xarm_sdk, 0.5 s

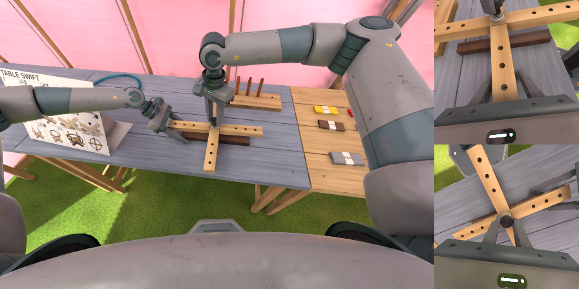R 544 -9 130, 0 0 -100, 64 76 0, 34. L 561 122 22, -8 -64 -76, -99 14 0, 68. Base. Camera 127 -1 579, 56 -2 -83, -4 -100 0
right.set_servo_cartesian([543.8, -8.8, 130.2, -179.9, -0.2, 139.9])
right.set_gripper_position(227)
left.set_servo_cartesian([561.5, 121.6, 21.7, -179.7, -40.2, -98.0])
left.set_gripper_position(455)
base.move(0.0, 0.0, 0.0)

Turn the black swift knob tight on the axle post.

right.set_servo_cartesian([544.3, -9.0, 128.3, -179.8, -0.1, 139.4])
right.set_gripper_position(0)
left.set_servo_cartesian([562.4, 121.4, 21.6, -179.7, -40.1, -97.9])
left.set_gripper_position(0)
